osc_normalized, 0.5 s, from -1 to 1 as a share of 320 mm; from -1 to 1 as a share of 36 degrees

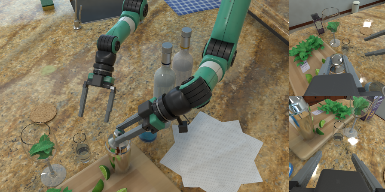R 457 -8 103, 66 33 -67, 44 -90 0, 80. L 499 167 202, 50 -57 -65, -75 -66 0, 31. Base. Camera 822 541 845, -52 -47 -71, -67 75 0

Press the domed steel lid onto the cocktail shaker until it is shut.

[0.000, 0.000, 0.000, 0.000, 0.000, 0.000, -1.00, 0.009, -0.009, -0.013, 0.132, 0.122, -0.001, 0.99, 0.000, 0.000, 0.000]
